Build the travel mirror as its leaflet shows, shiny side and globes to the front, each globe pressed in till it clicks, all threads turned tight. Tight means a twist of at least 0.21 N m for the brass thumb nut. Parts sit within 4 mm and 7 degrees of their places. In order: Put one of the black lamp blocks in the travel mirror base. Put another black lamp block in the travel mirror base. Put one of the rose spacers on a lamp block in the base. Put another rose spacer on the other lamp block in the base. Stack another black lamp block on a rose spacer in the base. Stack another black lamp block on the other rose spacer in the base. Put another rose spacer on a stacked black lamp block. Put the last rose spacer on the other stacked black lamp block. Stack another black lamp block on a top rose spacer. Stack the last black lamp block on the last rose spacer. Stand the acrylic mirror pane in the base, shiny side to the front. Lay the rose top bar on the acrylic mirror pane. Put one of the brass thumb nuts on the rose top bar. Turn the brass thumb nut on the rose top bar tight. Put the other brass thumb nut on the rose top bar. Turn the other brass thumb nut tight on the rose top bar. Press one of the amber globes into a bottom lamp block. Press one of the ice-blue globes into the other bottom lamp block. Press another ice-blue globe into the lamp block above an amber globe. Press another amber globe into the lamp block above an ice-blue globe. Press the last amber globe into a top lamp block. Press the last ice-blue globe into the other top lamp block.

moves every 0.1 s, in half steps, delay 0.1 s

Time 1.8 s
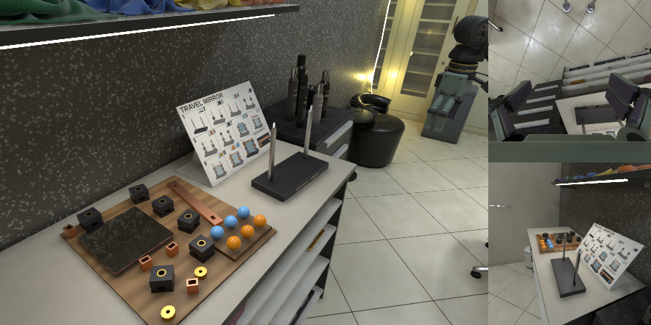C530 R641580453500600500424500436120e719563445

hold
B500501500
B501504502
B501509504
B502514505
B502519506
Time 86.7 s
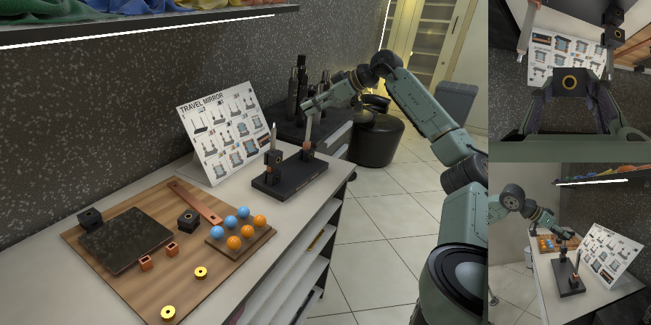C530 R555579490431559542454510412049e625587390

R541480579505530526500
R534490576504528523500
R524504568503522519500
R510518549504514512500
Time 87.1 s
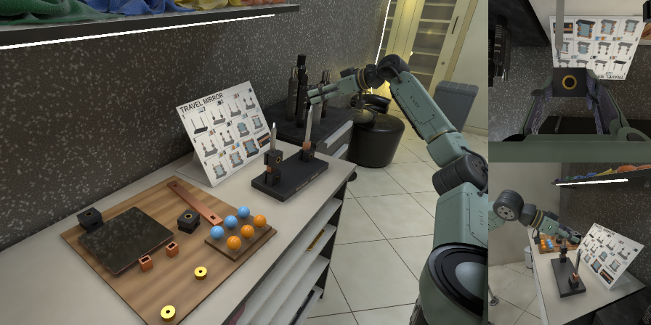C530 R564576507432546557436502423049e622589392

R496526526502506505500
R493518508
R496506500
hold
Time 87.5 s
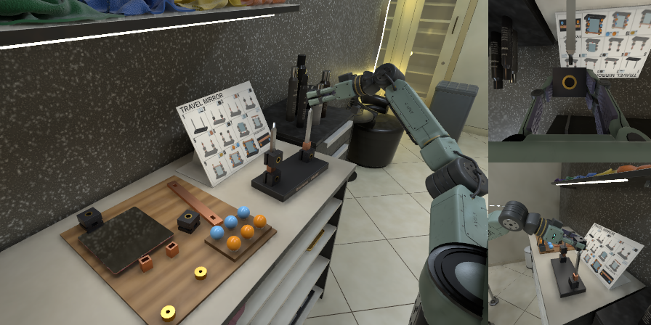C530 R564580512433542561433500426049e620592394

hold
hold
R496510498500502500500
R494520498
R496526498
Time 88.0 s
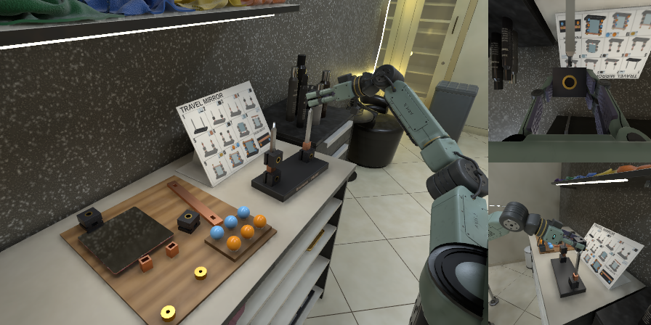C530 R564581512433542561432500426049e621593394

R498526499
R500524500
R500524500
R500530500
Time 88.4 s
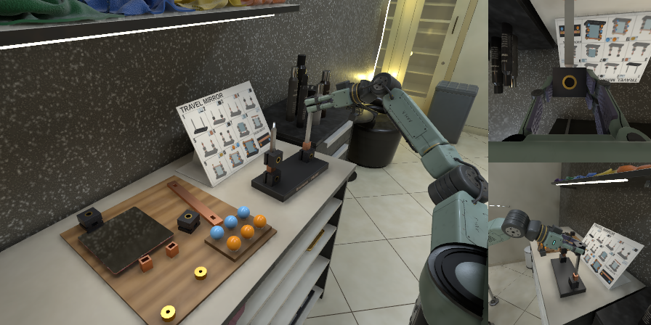C530 R564587512433542561432500427049e623597393

R500534500
R500554500
R500570500
R498576499
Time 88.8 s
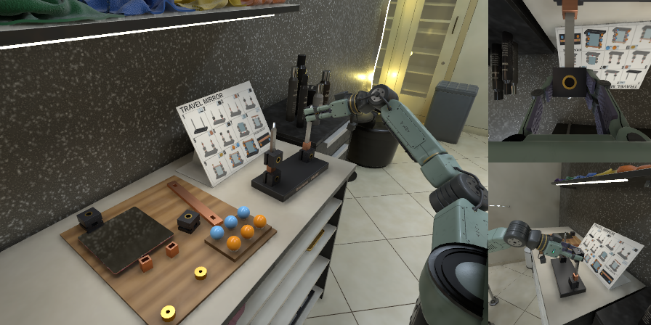C530 R564597512434542562432500427049e624602392

R498576499
R500574500
R500564500
R500550500
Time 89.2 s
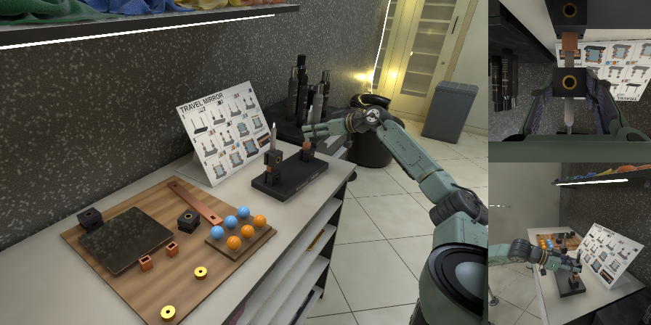C530 R564613512433542562432500427049e627612390

R498532499
R498514499
hold
hold
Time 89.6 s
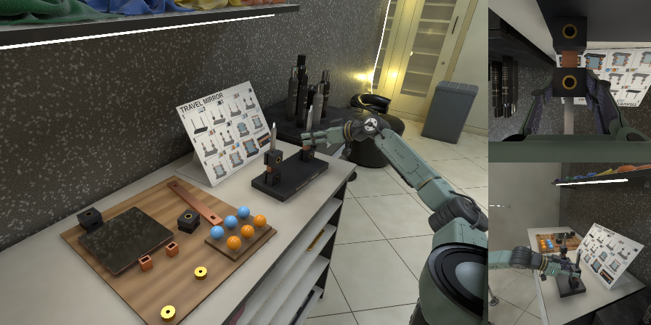C530 R564619512434542562432500427049e627616390

R500502500500500500517
hold
hold
R500500500
hold
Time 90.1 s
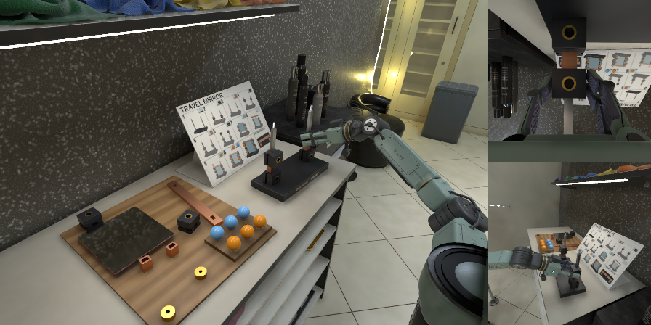C530 R563619512434542562432501426061e627616390

hold
hold
hold
R516486487
R530472469500498500482
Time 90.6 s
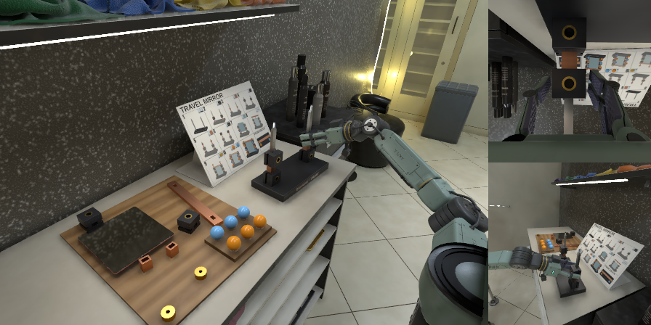C530 R564619511433542562432500426066e627617390

R533464444502492494500
R522468425505484489500e545500464
R495482416506474481500
R467498417509466473500
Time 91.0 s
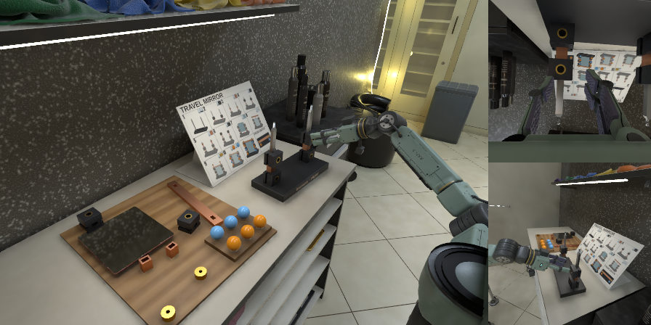C530 R569612498431545557438506422050e636616383

R452508420511462472500
R450508421511460472500
R448506421511460472500
R445506422512462475500
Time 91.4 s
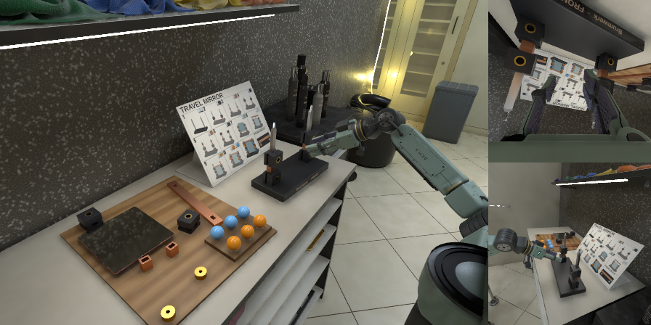C530 R560613481428555542465524409048e640614380

R443508423514462476500
R444508425514460476500
R444508425514460476500
R444506425514462476500
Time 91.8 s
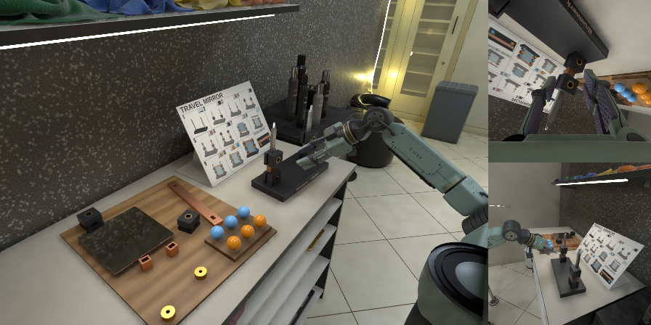C530 R548615464430565528498538407048e640612380

R443506427514462476500
R442506429516462476500
R441508428517462479500e479484520
R440508430517462479500e473484524
